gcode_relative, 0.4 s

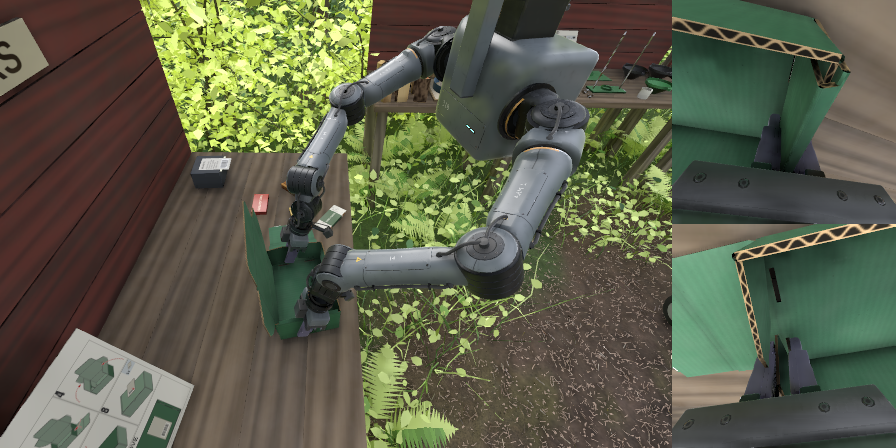R 589 55 37, 31 -1 -95, 2 100 0, 17. L 592 302 31, 34 0 -94, 1 100 0, 13. Base. Camera 626 721 855, -19 -67 -72, -97 25 2

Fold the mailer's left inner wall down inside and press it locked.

T1 G91 G1 X2.5 Y-1.0 Z16.7 A0.3 B1.7 C0.6 S16.6
T2 G91 G1 X0.1 Y0.3 Z-0.1 A0.0 B0.0 C0.0 S0.0
